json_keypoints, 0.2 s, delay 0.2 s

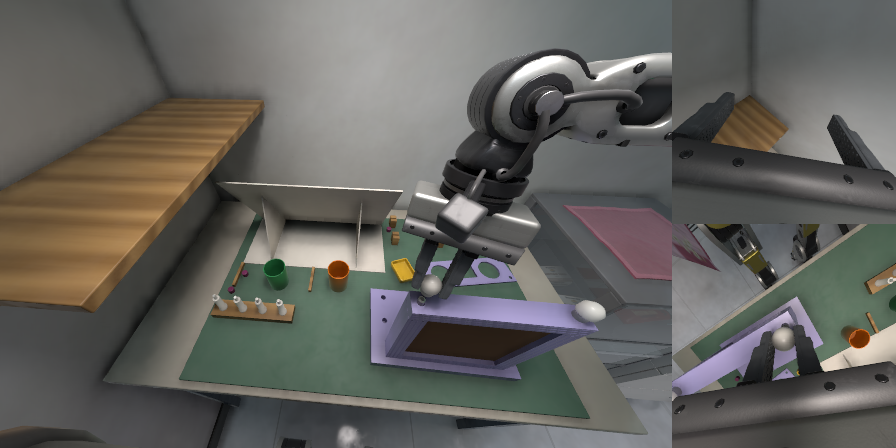R 277 -106 312, -24 9 -97, 34 94 0, 23. L 532 209 806, 73 50 -45, 57 -82 0, 110. Base. Head 5 46. Camera 120 7 574, 69 6 -72, 8 -100 0
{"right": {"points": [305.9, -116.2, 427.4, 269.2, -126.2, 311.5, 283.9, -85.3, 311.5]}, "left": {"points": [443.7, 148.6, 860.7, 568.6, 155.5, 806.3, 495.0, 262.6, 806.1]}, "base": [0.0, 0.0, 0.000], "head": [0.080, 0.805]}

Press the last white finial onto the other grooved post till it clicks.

{"right": {"points": [301.1, -112.7, 419.8, 268.4, -113.6, 303.9, 274.0, -94.4, 303.9]}, "left": {"points": [444.0, 148.5, 860.6, 569.0, 155.3, 806.2, 495.4, 262.5, 806.0]}, "base": [-0.2, 0.0, 0.000]}
